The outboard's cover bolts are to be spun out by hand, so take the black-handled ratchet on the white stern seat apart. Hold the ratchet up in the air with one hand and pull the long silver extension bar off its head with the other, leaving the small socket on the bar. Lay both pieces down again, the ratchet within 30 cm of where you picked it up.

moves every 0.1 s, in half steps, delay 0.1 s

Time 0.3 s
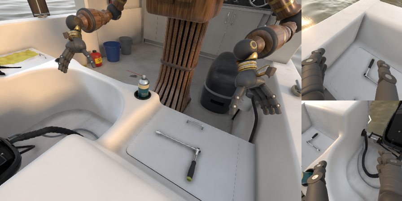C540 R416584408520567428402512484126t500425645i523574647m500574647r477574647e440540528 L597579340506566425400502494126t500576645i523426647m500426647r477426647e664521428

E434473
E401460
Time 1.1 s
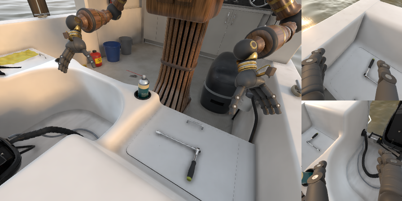C540 R416584408520567428402512484126t500425645i523574647m500574647r477574647e440540528 L597579340506566425400502494126t500576645i523426647m500426647r477426647e664521428

hold
hold
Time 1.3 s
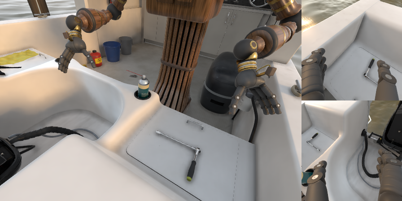C540 R416584408520567428402512484126t500425645i523574647m500574647r477574647e440540528 L597579340506566425400502494126t500576645i523426647m500426647r477426647e664521428

hold
hold
hold
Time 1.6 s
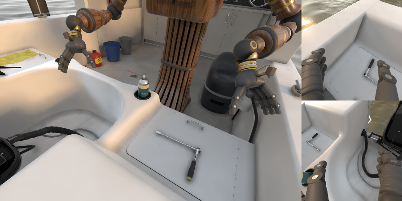C540 R416584408520567428402512484126t500425645i523574647m500574647r477574647e440540528 L597579340506566425400502494126t500576645i523426647m500426647r477426647e664521428

hold
Ri500502499r500502499
Ri500510496r500510496
Ri500517491r500517491
Ri500516491r500516491
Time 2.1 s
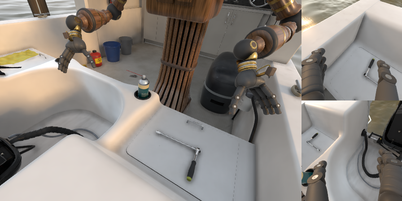C540 R416584408520567428402512484126t500425645i523576646m500574647r477576646e440540528 L597579340506566425400502494126t500576645i523426647m500426647r477426647e664521428

Ri500516490r500516490
Ri500515489r500515489
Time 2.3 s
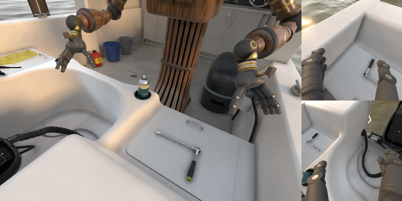C540 R416584408520567428402512484126t500425645i523587640m500574647r477587640e440540528 L597579340506566425400502494126t500576645i523426647m500426647r477426647e664521428

Ri500510492r500510492
Ri500506495r500506495
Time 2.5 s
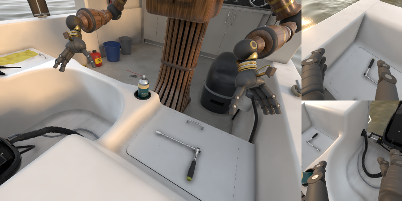C540 R416584408520567428402512484126t500424645i523597634m500574647r477597634e440540528 L597579340506566425400502494126t500576645i523426647m500426647r477426647e664521428

hold
L496504497502502499500t500491500i500509500m500509500r500509500
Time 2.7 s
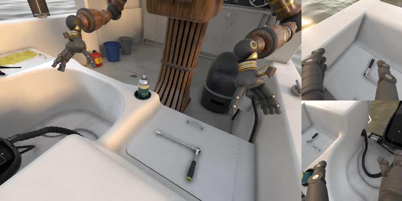C540 R416584408520567428402512484126t500424645i523601630m500574647r477601630e440540528 L597579340506566425400502494126t500576645i523426647m500426647r477426647e664521428

L488514495506504499500t500488500i500512500m500512500r500512500
L480522492513508498500t500489500i500511500m500511500r500511500
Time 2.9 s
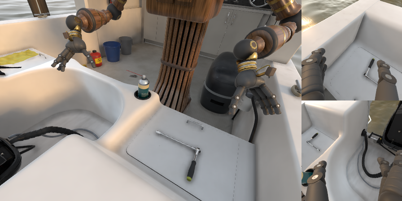C540 R416584408520567428402512484126t500424645i523603629m500574647r477603629e440540528 L597580340506566425400502494126t500574645i523428647m500428647r477428647e663521429

L471528487518512496500t500491499i500511499m500511499r500511499
L464534482522514496500t500493500i500511500m500511500r500511500
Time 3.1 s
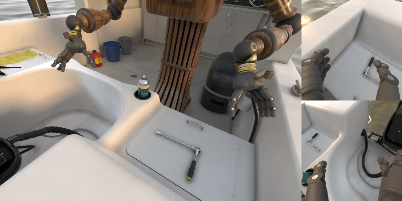C540 R416584408520567428402512484126t500424645i523603629m500574647r477603629e440540528 L595582339505569428400503497111t500565645i523437647m500437647r477437647e661525429

L456536479527516496500t500494500i500511500m500511500r500511500
L451534477530518494500t500494500i500512500m500512500r500512500
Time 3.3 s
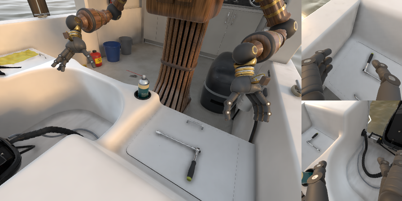C540 R416584408520567428402512484126t500424645i523603629m500574647r477603629e440540528 L591586337502575434400505502100t500561645i523444647m500444647r477444647e656531429

L449534474532520493500t500493500i500512500m500512500r500512500
L449536474533520495500t500492499i500512500m500512500r500512500
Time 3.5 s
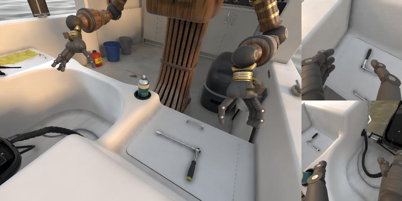C540 R416584408520567428402512484126t500424645i523603629m500574647r477603629e440540528 L584591334500584445401507512088t500558646i523452647m500452647r477452647e643542425

L448540476531520496500t500491499i500512500m500512500r500512500
L448548476530520494500t500490500i500512500m500512500r500512500
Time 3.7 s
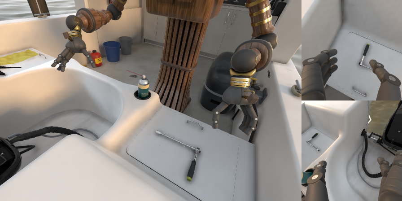C540 R416584408520567428402512484126t500424645i523603629m500574647r477603629e440540528 L578596331498590456402507520077t500553645i523459647m500459647r477459647e633548421

L447558475532520493500t500490500i500505500m500505500r500505500
L450572475530520494500t500489500i500505500m500505500r500505500
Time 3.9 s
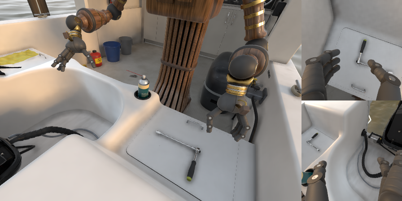C540 R416584408520567428402512484126t500424645i523603629m500574647r477603629e440540528 L574600329497594465404507526068t500550645i523464647m500464647r477464647e627551418

L453584476529518495500t500490500i500503500m500503500r500503500
L459584480525516497500t500488500
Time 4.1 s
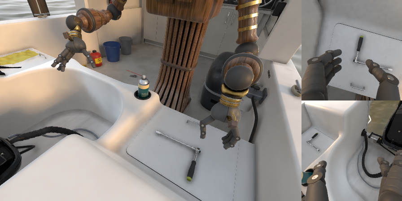C540 R416584408520567428402512484126t500424645i523603629m500574647r477603629e440540528 L568608327497597477406505535060t500544645i523466647m500466647r477466647e615554413

L468578485519514497500t500496499i500503499m500503499r500503499
L477570489514510497500t500484497i500510498m500510498r500510498
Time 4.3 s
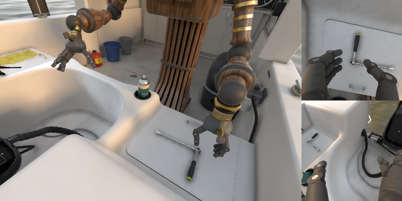C540 R416584408520567428402512484126t500424645i523603629m500574647r477603629e440540528 L563618325497599487409503541052t500538645i523468647m500468647r477468647e605556408

L481558494512506497500t500498500i500501500m500501500r500501500
L486542494508504498500t500487497i500505499m500505499r500505499
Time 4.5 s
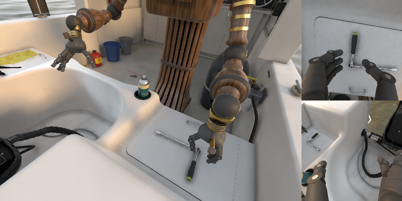C540 R416584408520567428402512484126t500424645i523603629m500574647r477603629e440540528 L560628323498600494411501545041t500532644i523473646m500473646r477473646e596555402

L491528495504504500500t500502501i500496501m500496501r500496501
L496516497502502499500
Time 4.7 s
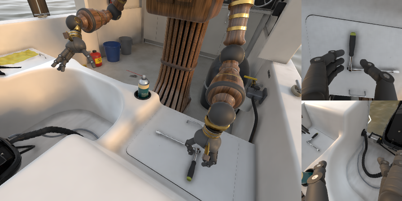C540 R416584408520567428402512484126t500424645i523603629m500574647r477603629e440540528 L559631323499600497411500546039t500530644i523473646m500473646r477473646e594554401

Li500496501m500496501r500496501
L500500500
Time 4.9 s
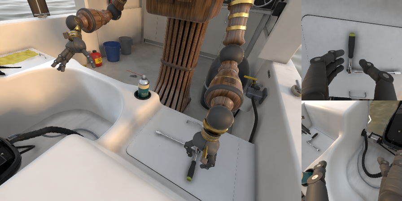C540 R416584408520567428402512484126t500424645i523603629m500574647r477603629e440540528 L558633323499600498412500547040t500529644i523472646m500472646r477472646e593554400

hold
hold
L499514498t500498500i500501500m500501500r500501500
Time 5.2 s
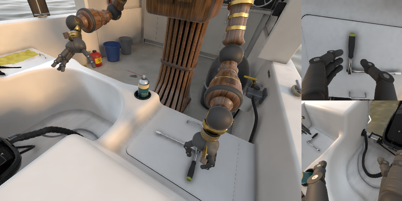C540 R416584408520567428402512484126t500424645i523603629m500574647r477603629e440540528 L558633323499600498412500547044t500532645i523470647m500470647r477470647e592554400

L500528496t500491498i500505499m500505499r500505499
L499542494t500496500i500502500m500502500r500502500
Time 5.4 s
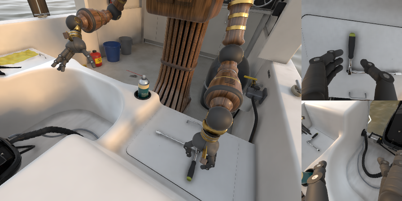C540 R416584408520567428402512484126t500424645i523603629m500574647r477603629e440540528 L558636322499600498412500547043t500531645i523470647m500470647r477470647e591554399

L499552494500498500500t500489498i500506499m500506499r500506499
L499550498t500503501i500499500m500499500r500499500
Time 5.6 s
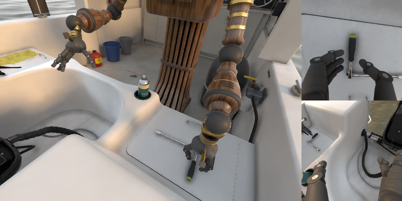C540 R416584408520567428402512484126t500424645i523603629m500574647r477603629e440540528 L558641322499600498412500547036t500527644i523473646m500473646r477473646e588553396

L500542500
L502530499
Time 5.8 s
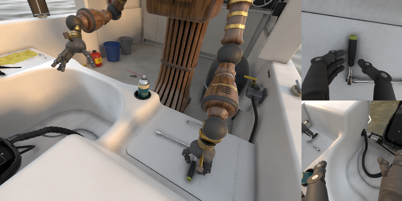C540 R416584408520567428402512484126t500424645i523603629m500574647r477603629e440540528 L558646321499600498411500546033t500525644i523474646m500474646r477474646e586551394

L502518499
L500508500
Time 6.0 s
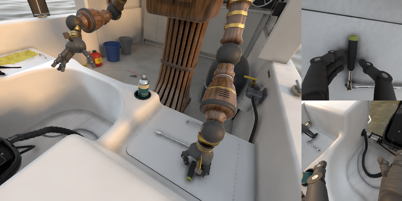C540 R416584408520567428402512484126t500424645i523603629m500574647r477603629e440540528 L558649321499600498411500546038t500528645i523473646m500473646r477473646e586551394

hold
Lt500496500i500503501m500503501r500503501
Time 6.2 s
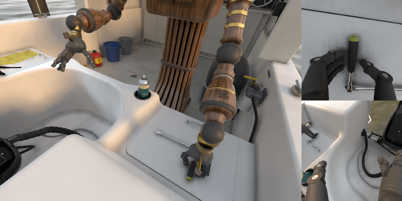C540 R416584409520567428402512484126t500424645i523603629m500574647r477603629e440540528 L558650321499600498411500546039t500529645i523472646m500472646r477472646e585551393

Lt500495500i500504500m500504500
Lr500504500
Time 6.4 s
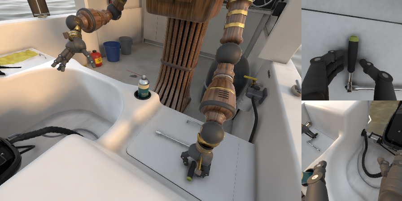C540 R416584409520567428402512484126t500424645i523603629m500574647r477603629e440540528 L558650321499600498411500546035t500527645i523474647m500474647r477473646e585551393

Lt500495500i500505500m500505500r500505500
Lt500495500i500505500m500505500r500505500
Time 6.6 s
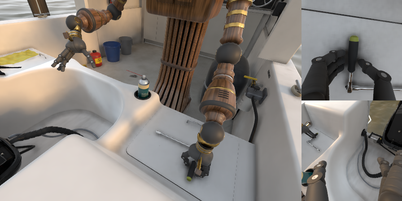C540 R416584409520567428402512484126t500424645i523603629m500574647r477603629e440540528 L558650321499600498411501546031t500525645i523476646m500476646r477474646e585551393

Lt500495500
Lt500495500i500505500m500505500r500504500
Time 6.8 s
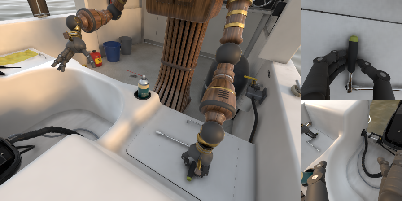C540 R416584409520567428402512484126t500424645i523603629m500574647r477603629e440540528 L558650321499600498411500546026t500523645i523479646m500478646r477476646e585551393

Lt500495500i500505500m500505500r500504500
Lt500495500r500504500
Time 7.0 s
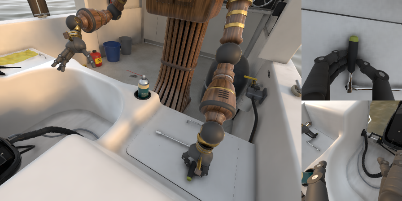C540 R416584408520567428402512484126t500424645i523603629m500574647r477603629e440540528 L558650321499600498411500546021t500520645i523481646m500481646r477478646e585551393

Lt500495500i500502500m500505500r500504500
Lt500501500i500499500m500505500r500504500
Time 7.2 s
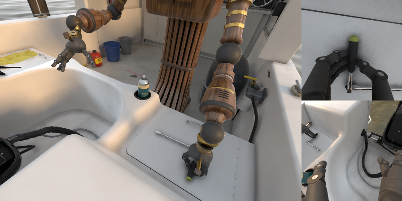C540 R416584409520567428402512484126t500424645i523603629m500574647r477603629e440540528 L558650321499600498411500546018t500518645i523482647m500483647r477480646e585551393

Lt500501500m500500499r500504500
Lm500499500r500504501
Lm500499500r500504501
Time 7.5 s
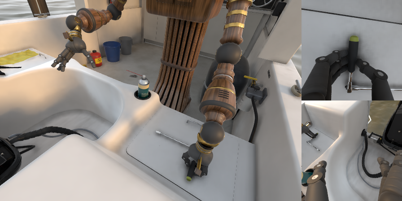C540 R416584409520567428402512484126t500424645i523603629m500574647r477603629e440540528 L558650321499600498411500546017t500519645i523481647m500484647r477483646e585551393

Lt500499500i500501500m500501500r500499500
Lt500485494i500508497m500508497r500506497
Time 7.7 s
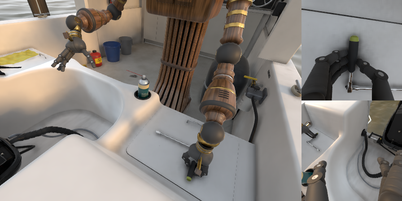C540 R416584409520567428402512484126t500424645i523603629m500574647r477603629e440540528 L558649321499600498411500547019t500520645i523481647m500483647r477484647e585551393

Lt500471485i500516494m500515494r500513494
Lt500464478i500520492m500520492r500519492
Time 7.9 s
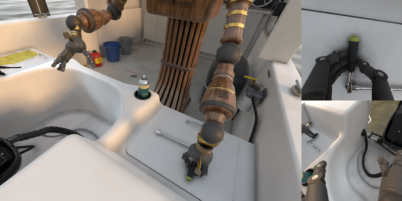C540 R416584408520567428402512484126t500424645i523603629m500574647r477603629e440540528 L558650321499600498411500546014t500517644i523483646m500485646r477484646e585551393

Lt500466479m500519492
Lt500467480
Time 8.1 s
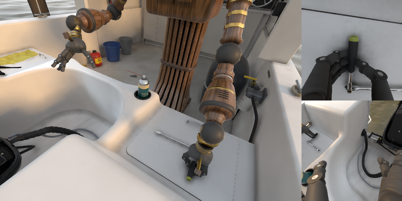C540 R416584408520567428402512484126t500424645i523603629m500574647r477603629e440540528 L558650321499600498411500546013t500516644i523483646m500485646r477485646e585551393

hold
hold
R505496497498494505500t500508500m500492500 L499490503501498502500
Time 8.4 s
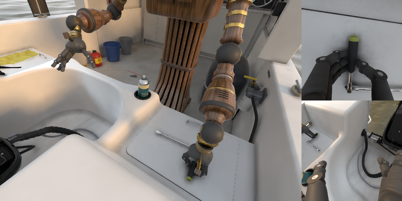C540 R416584408520567428402512484126t500424645i523603629m500574647r477603629e440540528 L558650321499600498411500546013t500516644i523483646m500485646r477485646e585551393

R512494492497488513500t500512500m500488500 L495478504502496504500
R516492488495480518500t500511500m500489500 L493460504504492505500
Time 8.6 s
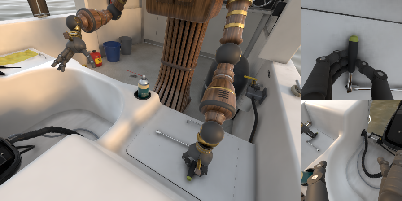C540 R417584408520567428402509481123t500428646i523603629m500569647r477603629e441541527 L558649322499600498411500545013t500516644i523483646m500485646r477485646e586552395

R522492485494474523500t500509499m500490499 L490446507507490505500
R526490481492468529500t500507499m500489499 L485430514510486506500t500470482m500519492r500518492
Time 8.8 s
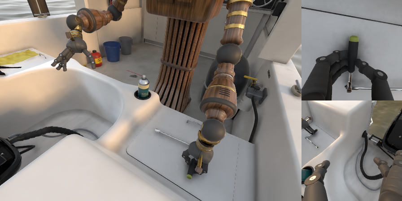C540 R418583407521567429403504475111t500435646i523603629m500563647r477603629e441541527 L557645322498600499410498543010t500514643i523485646m500486646r477486645e587552395

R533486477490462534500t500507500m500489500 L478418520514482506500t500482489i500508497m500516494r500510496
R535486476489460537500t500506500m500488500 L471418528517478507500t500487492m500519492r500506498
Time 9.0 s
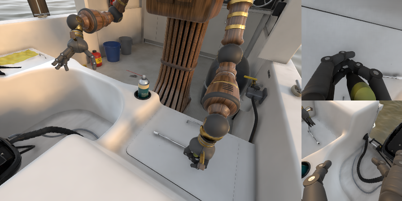C540 R422582404523567429409489460098t500440645i523603629m500555646r477603629e444545523 L555636324495600503407494537000t500496635i523501639m500488645r477501639e591553398

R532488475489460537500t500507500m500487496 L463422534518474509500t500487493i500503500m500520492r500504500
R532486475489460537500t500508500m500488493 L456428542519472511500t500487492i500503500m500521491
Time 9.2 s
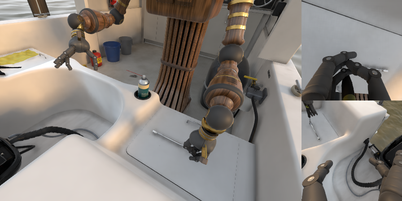C540 R426581401524567430419474447088t500442645i523603629m500548647r477603629e447548520 L551627328491599509405489528000t500495635i523503639m500488646r477504638e592554400

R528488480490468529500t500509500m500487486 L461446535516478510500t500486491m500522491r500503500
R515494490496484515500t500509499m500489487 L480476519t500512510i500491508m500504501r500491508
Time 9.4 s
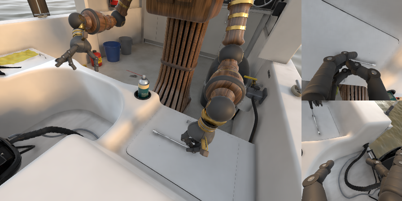C540 R430579399525568431432462438075t500447645i523603629m500539642r477603629e450550517 L546619332486598514403484517000t500494636i523505639m500487646r477505639e592554401

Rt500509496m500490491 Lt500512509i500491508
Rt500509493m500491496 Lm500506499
